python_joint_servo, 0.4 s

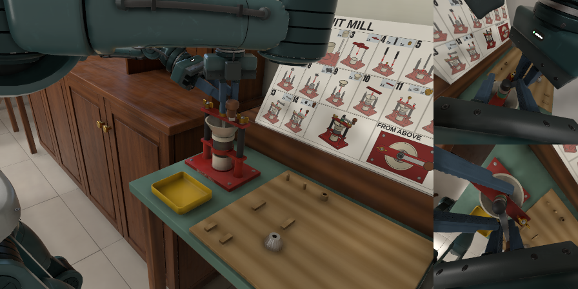R joints 87 37 -90 96 -93 89 6, 479 -159 200, -1 -2 -100, 79 -61 0, 13. L joints 62 22 -77 92 -105 28 -11, 506 -119 220, 28 -86 -43, -95 -31 1, 42. Torso joints 461. Base. Camera -46 -604 466, 66 59 -47, 68 -73 3
right.servo_j([1.512, 0.653, -1.579, 1.675, -1.624, 1.550, 0.108])
right.gripper.move(0.013)
left.servo_j([1.086, 0.388, -1.341, 1.614, -1.837, 0.496, -0.188])
left.gripper.move(0.042)
torso.move(0.461)
base.move(0.000, 0.000, 0.000)

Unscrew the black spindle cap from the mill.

right.gripper.move(0.000)
left.gripper.move(0.002)
